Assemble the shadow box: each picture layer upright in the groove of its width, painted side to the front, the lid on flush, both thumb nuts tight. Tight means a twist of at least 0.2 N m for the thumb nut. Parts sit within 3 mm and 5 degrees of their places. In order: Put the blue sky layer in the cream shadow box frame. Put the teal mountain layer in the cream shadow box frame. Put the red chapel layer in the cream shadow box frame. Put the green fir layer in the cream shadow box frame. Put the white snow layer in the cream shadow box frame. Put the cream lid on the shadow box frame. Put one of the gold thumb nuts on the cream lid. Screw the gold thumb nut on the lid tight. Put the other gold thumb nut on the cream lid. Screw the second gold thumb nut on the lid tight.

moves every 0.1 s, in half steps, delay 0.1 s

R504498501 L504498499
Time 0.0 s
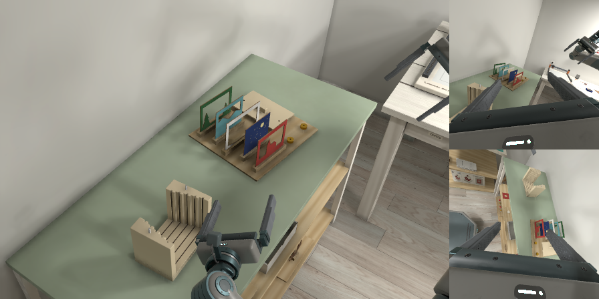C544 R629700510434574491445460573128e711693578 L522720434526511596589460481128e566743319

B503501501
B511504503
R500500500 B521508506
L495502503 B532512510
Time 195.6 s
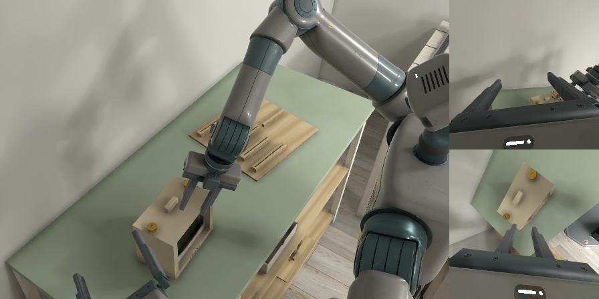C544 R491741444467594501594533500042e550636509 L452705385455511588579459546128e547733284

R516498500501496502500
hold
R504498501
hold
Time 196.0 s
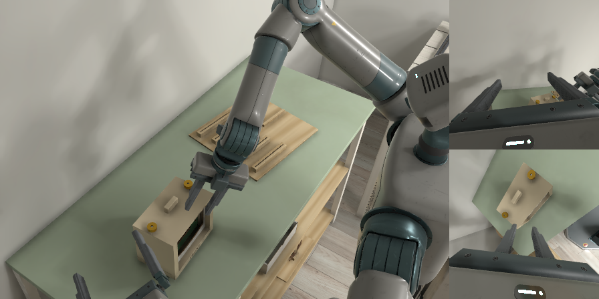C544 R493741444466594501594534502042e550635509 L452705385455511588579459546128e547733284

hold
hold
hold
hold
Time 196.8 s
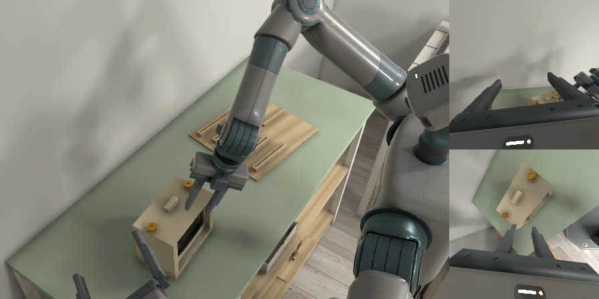C544 R493741444466594501594534502042e550635509 L452705385455511588579459546128e547733284

done
